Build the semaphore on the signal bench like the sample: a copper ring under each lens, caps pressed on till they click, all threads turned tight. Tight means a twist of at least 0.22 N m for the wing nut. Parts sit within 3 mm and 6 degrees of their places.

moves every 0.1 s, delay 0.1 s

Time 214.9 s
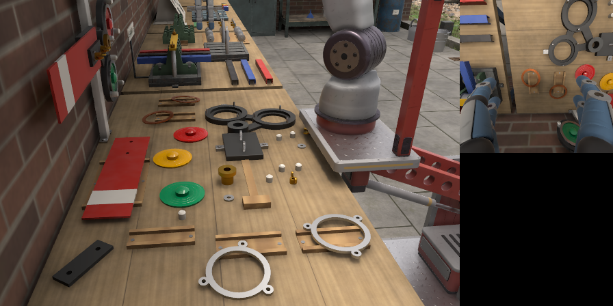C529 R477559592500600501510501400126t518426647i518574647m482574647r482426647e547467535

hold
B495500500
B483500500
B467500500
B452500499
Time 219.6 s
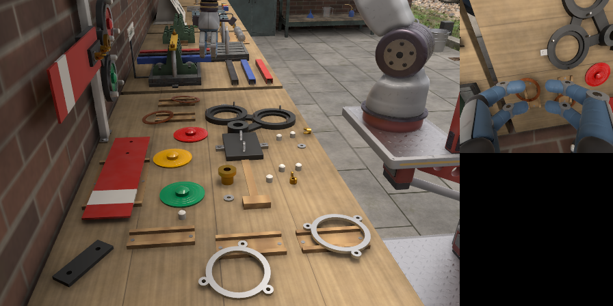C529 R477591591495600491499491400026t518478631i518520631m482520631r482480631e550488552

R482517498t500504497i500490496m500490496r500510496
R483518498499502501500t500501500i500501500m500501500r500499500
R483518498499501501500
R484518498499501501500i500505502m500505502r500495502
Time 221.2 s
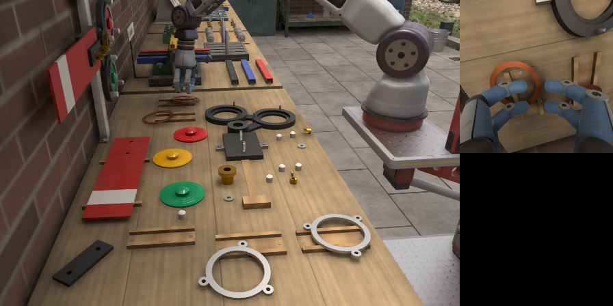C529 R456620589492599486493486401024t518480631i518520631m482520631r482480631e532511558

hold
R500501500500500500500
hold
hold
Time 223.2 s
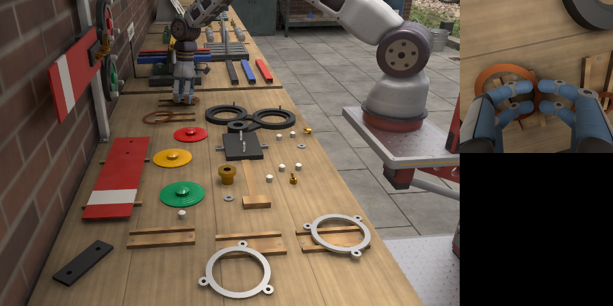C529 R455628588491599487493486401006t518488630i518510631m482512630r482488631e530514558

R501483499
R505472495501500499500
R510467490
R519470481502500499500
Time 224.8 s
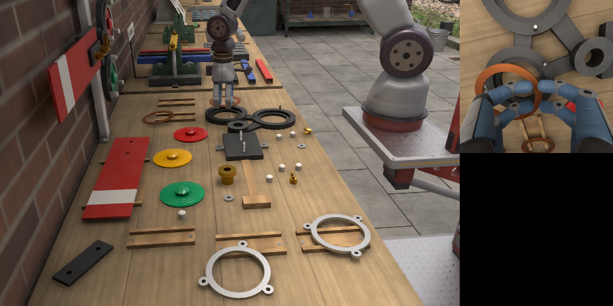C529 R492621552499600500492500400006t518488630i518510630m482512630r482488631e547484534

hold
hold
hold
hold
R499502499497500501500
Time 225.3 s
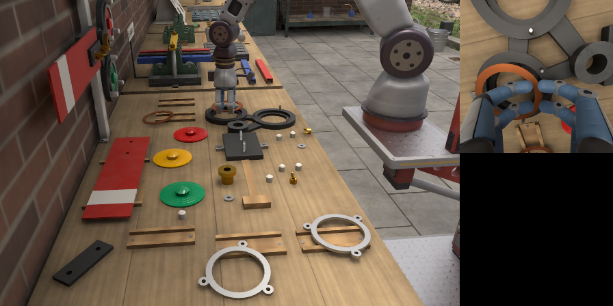C529 R493623551500600500492500400006t518488630i518510630m482512630r482488631e546484535

R498503498494500502500
R498503499493500502500
R498502499495500502500
R499504500
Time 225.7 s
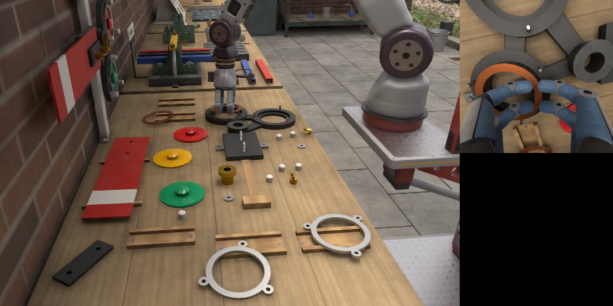C529 R492624551497600493492492401006t518488630i518510630m482512630r482488631e546485537

R500507499t500502499i500497498m500496499r500506496
R500509500t500501500i500499500m500499500r500502499
R500510500t500499500i500501500m500501500r500499500
R500507500
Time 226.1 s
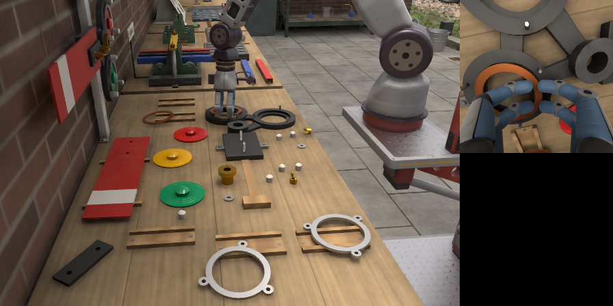C529 R492627550497600491492491401007t518487631i518510631m482512630r482488631e544487538

Rt500499500i500501500r500499500
Rt500498500i500502500m500502500r500498500
Rt500496500i500504500m500504500r500496500
Rt500494500i500509501m500505500r500495500
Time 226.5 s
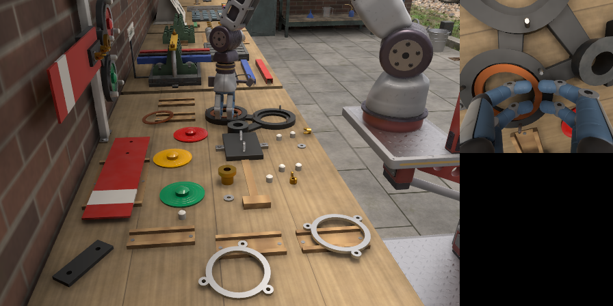C529 R492628550497600492492491401009t518485630i518511630m482513630r482486631e544488538

Rt500497500i500509501
Ri500508501m500503500r500498499
Ri500506501
R499497500500501500500
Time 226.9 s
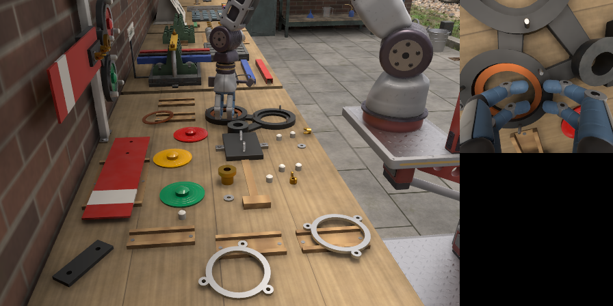C529 R492628550497600492492491401022t518481630i518519630m482518630r482482631e544488538

R496489501500504499500
R488483502500510498500t500498500m500502500r500498500
R477481504501520496500i500499500
R467485505502528495500i500498500
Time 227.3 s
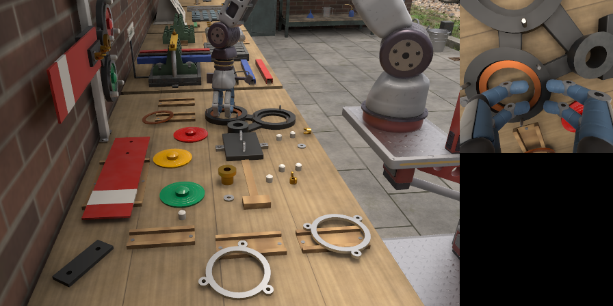C529 R489624551498600492482491402026t518481630i518522631m482519630r482481630e544487537

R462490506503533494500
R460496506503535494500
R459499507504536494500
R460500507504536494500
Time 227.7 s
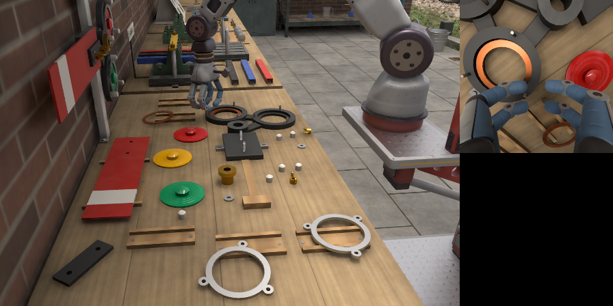C529 R474620553503600495440498420025t518480630i518521631m482520630r482480631e536494536

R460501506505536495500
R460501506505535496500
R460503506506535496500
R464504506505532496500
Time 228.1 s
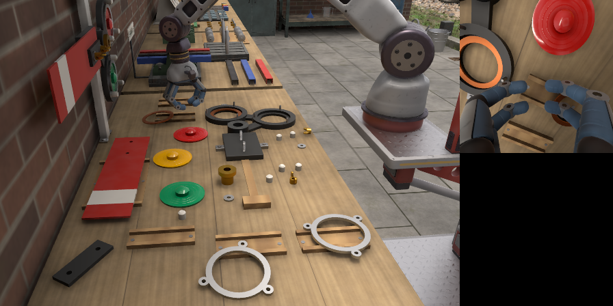C529 R458620556509600498409508459025t518480630i518520631m482520630r482480631e526507537

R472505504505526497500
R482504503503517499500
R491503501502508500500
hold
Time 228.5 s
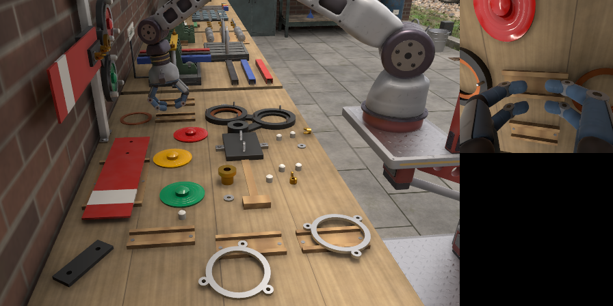C529 R448622558513599500401513490025t518480630i518520631m482520630r482480631e520516537

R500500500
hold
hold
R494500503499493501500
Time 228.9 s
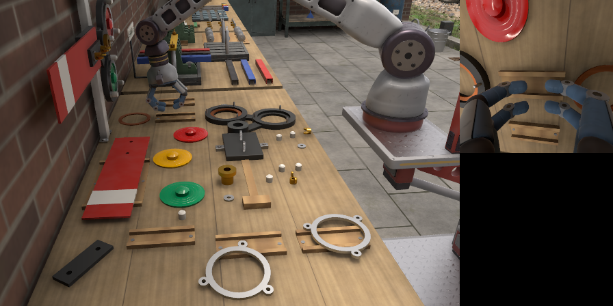C529 R448622558513599501401513491025t518480630i518520631m482520630r482480631e521516537

R486500506498485503500
R477501510497476505500
R470501512497470507500
R467503514497466508500
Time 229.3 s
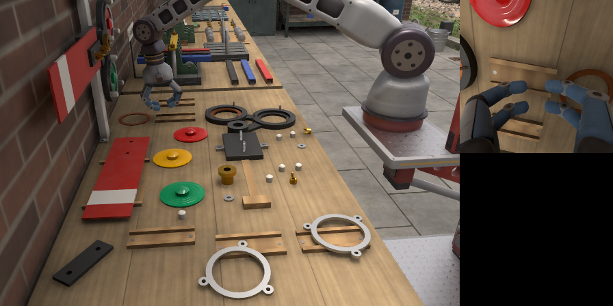C529 R439622561507600500408506462025t518480630i518520631m482520630r482480631e518521539

R468505513498466508500
R475508511499473507500
R482509507500481505500
R491506504500490503500
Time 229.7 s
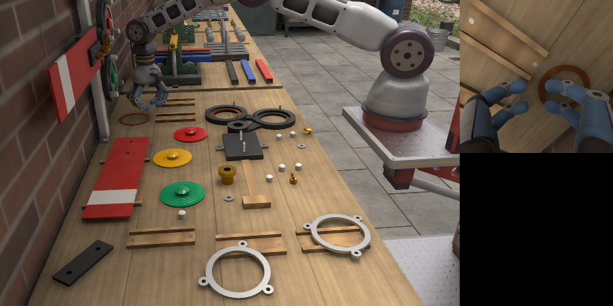C529 R428624566498600499429498430025t518480630i518520631m482520630r482480631e515530542

R497503501
hold
R500501500
R499501500
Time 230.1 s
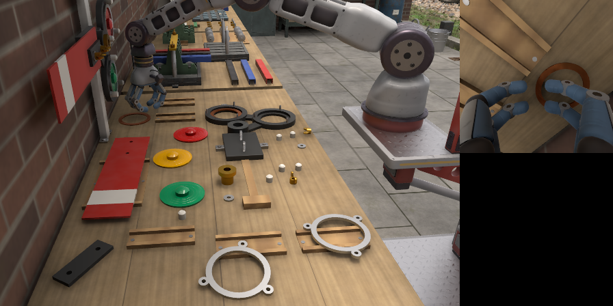C529 R427625566497600499431497427025t518480630i518520631m482520630r482480631e515531542

R496507499
R493513498
R493516499
R496513500t500502500i500498500m500499500r500502500
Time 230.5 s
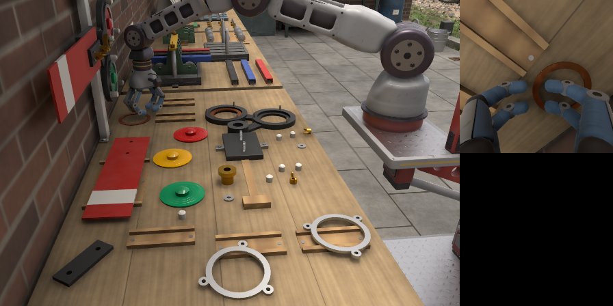C529 R425630566497600499431497428024t518480630i518520631m482520630r482480631e513536542

R498509500t500505500i500495500m500495500r500505500
Ri500495500
R500501500t500504500i500495500m500495500r500505500
Ri500495500m500495500r500505500
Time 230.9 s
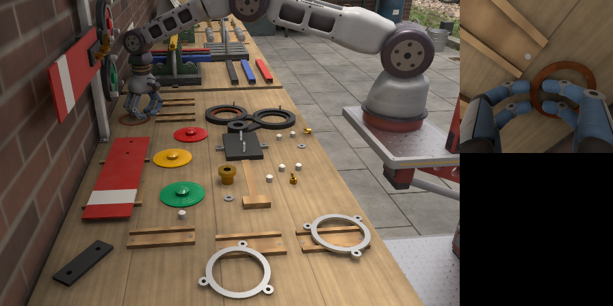C529 R425631566497600499431497428015t518485630i518515631m482515630r482485630e513538542

Rt500502501i500495500m500495500r500505500
Rt500503501i500495500m500495500r500505500
Rt500503501i500500499m500500499r500500499
Rt500500499i500497498m500497498r500503498
Rt500503498i500492496m500492496r500507496
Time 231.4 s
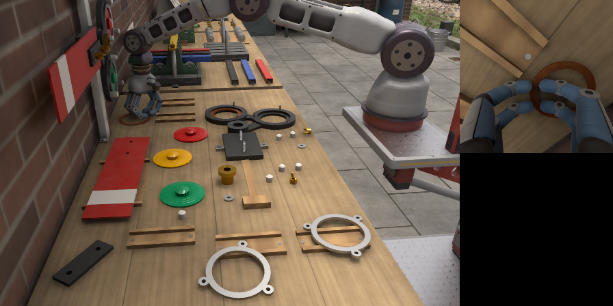C529 R425631566497600499431497428010t518487631i518513631m482513631r482487631e513538542

Rt500506496i500487493m500487493r500511494
R500500500i500486492m500486492r500513493
R502491500t500507495i500487492
R505480500
R509462501
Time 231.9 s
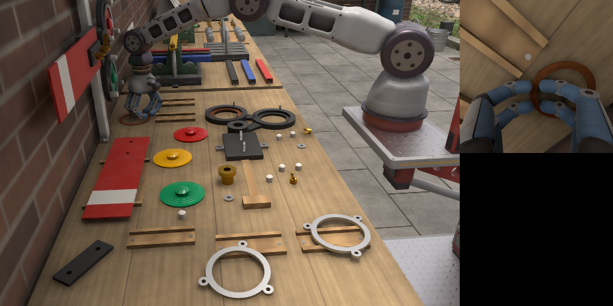C529 R425630566497600499431497428009t518487630i518512631m482513631r482487631e514535542

R513452502t500507496
R518445502
R522448501
R530457500500499500500
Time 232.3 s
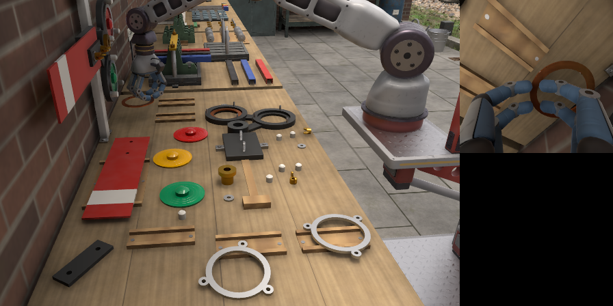C529 R431610566496600499431497428009t518487630i518512631m482513631r482487631e521517541

R540469499500497500500
R549482498500496499500
R555491498500495499500
R557498497500495499500
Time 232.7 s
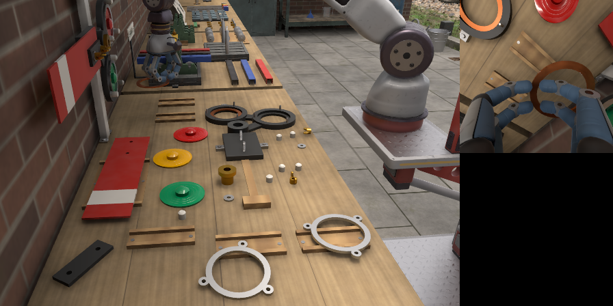C529 R451599566496600500435497424009t518487630i518512631m482513631r482487631e535497539

R558499497500495500500
R557500497500495500500
R558499498500494499500
R557499497500494499500
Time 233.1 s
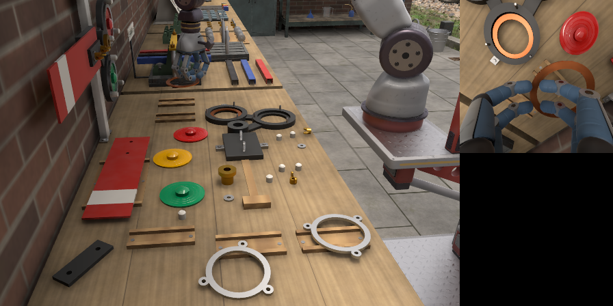C529 R472599565496600500440497420009t518487630i518512631m482513631r482487631e549483537

R557499497499495499500
R557499497499495500500
R557500497500495500500
R557500497500495500500
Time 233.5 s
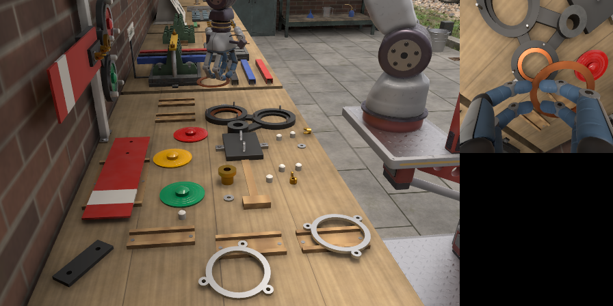C529 R498599563496600499447497415009t518487630i518512631m482513631r482487631e564473535

R556501497500494499500
R555505497500494499500
R553511497500495499500
R548519497500496499500
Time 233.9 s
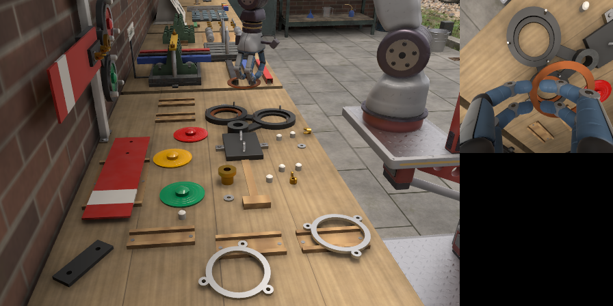C529 R518601562496600499453498412009t518487630i518512631m482513631r482487631e576467533

R542527498500496499500
R532536498500497500500
R522540499499498500500
R512536499
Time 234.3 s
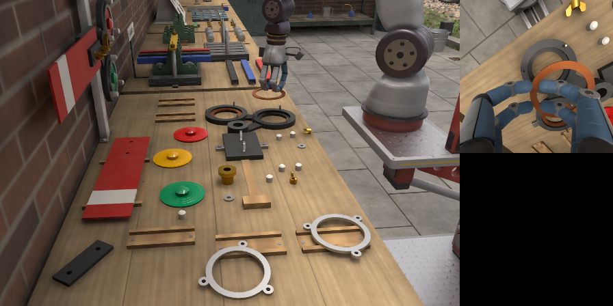C529 R534615561497600499458497409009t518487630i518512631m482513631r482487631e574469538

R506527500
R502514499
R500505500
hold
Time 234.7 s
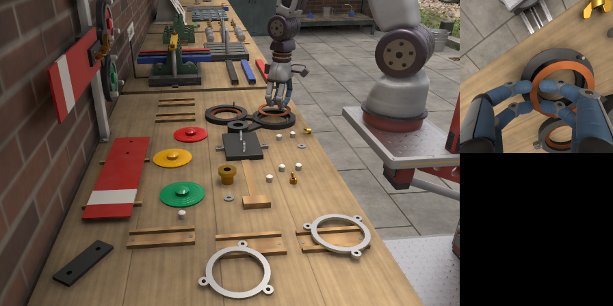C529 R536622561497600498458497409009t518487630i518512631m482513631r482487631e568473542

hold
hold
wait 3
R500503501503500498500
R500507501506500497500
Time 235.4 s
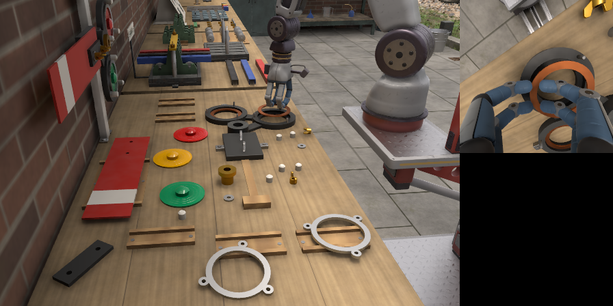C529 R536623561498600500458499409009t518487630i518512631m482513631r482487631e568473542

R499509501
R499508500502500500500t500505497i500490494m500489493r500510495
R500509500t500502499i500496498m500496498r500504499
R500510499t500499500i500501500m500501500r500499500
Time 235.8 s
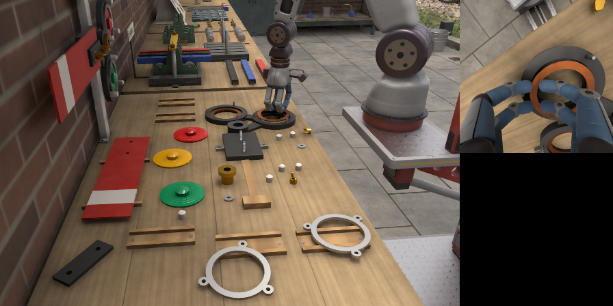C529 R535626562499600504458503409009t519487630i518512631m482513631r482487631e564475542

R500507500
Rt500498500i500502500
Rm500502500r500498500
Rt500496500i500505500m500505500r500496500
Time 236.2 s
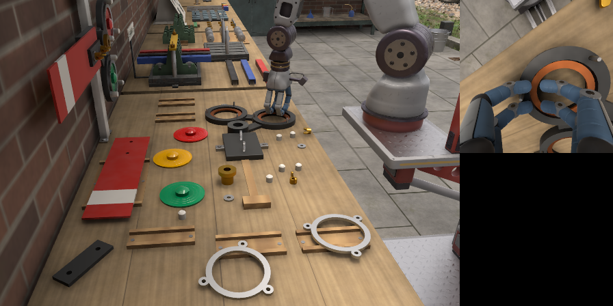C529 R535628562499600504458503409013t519485630i518514631m482515631r482485630e562476543

Rt500495500r500496500
hold
R500499500t500499500
R498493499i500501500
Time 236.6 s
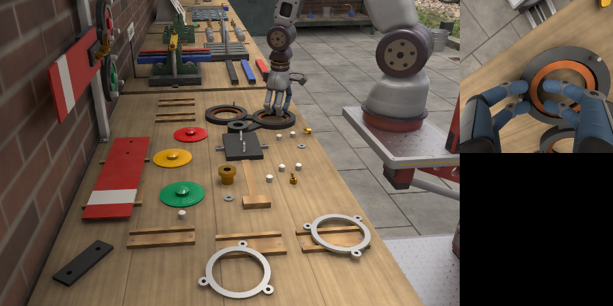C529 R535628562499600504458503409021t519481630i518518631m482519631r482482630e562476543

R494486497t500500501i500502500m500501500r500498501
R483480492t500497500i500504499m500503499r500496500
R472480486t500497500
R462484480499500500500t500498500i500502500
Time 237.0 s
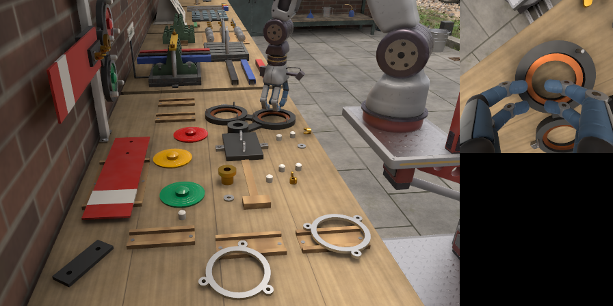C529 R529621559499600504458503409026t519479630i518521630m482521631r482479631e565473538

R456491478m500501500
R453496476
R452499475499500499500
R451500475
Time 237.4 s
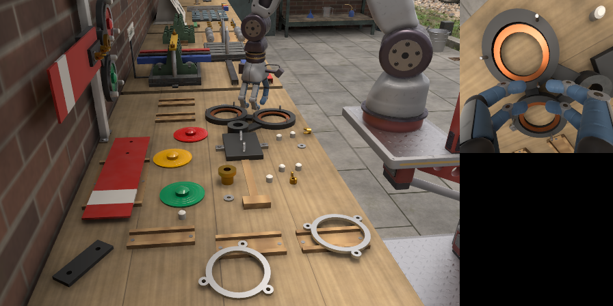C529 R511618549500600503458503409027t519478630i518522631m482521630r482478631e558476531

R451501475499500500500
R451500475
R451500475
R451501475499500500500
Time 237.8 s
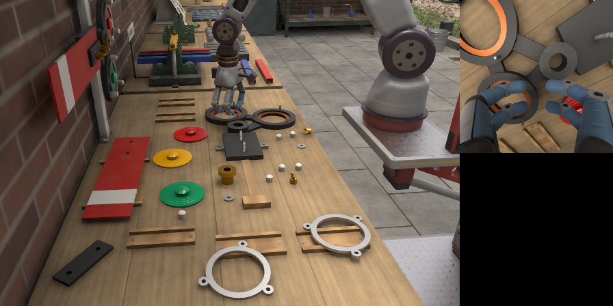C529 R491618539500600502458502409027t519478630i518522631m482521630r482478631e548482526

R453503475498500500500
R455506477
R458508479
R467509483
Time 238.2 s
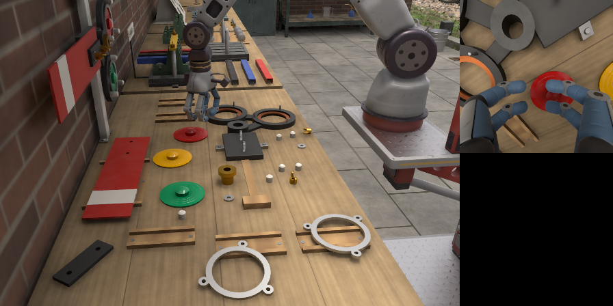C529 R472620529501600501458501409027t519478630i518522631m482521630r482478631e537490522

R479509489
R490506495
hold
R500500500
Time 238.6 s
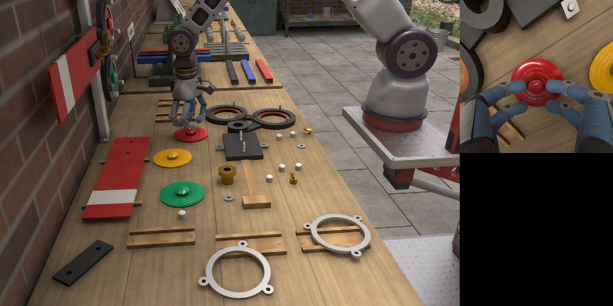C529 R466623526500600501458501409027t519478630i518522631m482521630r482478631e533494520

hold
hold
hold
R500509500499500500500
R500518500t500502500i500498500m500498500r500502500
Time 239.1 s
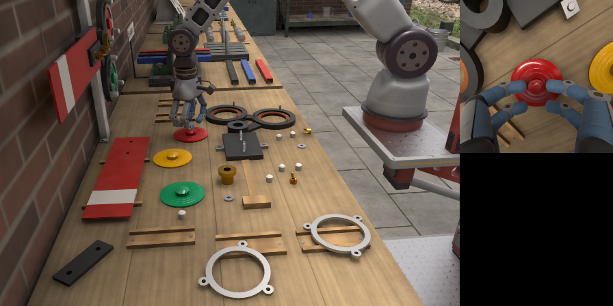C529 R466625526500600500458500409027t519478630i518522631m482521630r482478631e533495520

R501521500t500506500i500495500m500495500r500505500
R501515500t500509500i500492500m500492500r500508500
R500509500t500504500i500495500m500495500r500505500
Rt500502500i500495500m500495500r500505500
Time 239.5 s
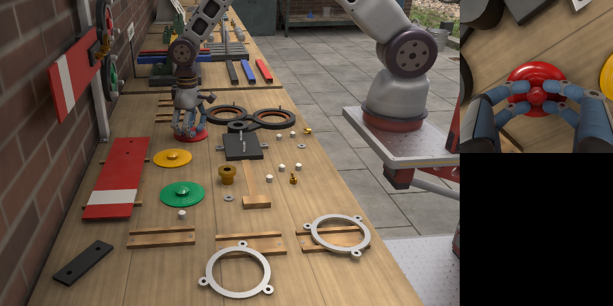C529 R467630526500600500458500409013t519486630i518515631m482515630r482485630e530498521

Rt500501500i500496500m500496500r500504500
Rt500502500
Rt500499500i500499500m500499500r500501500
Rt500501498i500495497m500496497r500504497
R501499500t500504497i500491495m500492495r500508495
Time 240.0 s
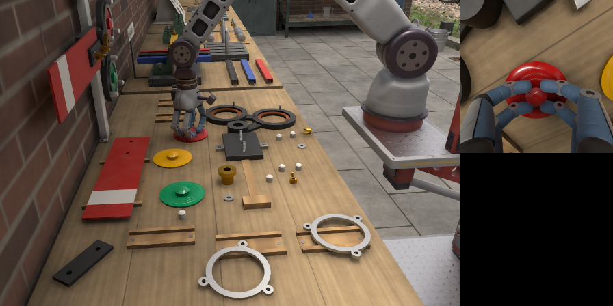C529 R466630526500600500458500409011t519486630i518513631m482513630r482487631e530498521

R501492501t500506496i500490494m500490494r500510494
R503484504t500506497m500491495r500510495
R510478514t500506497i500489494m500491496r500511495
R518477523m500491496
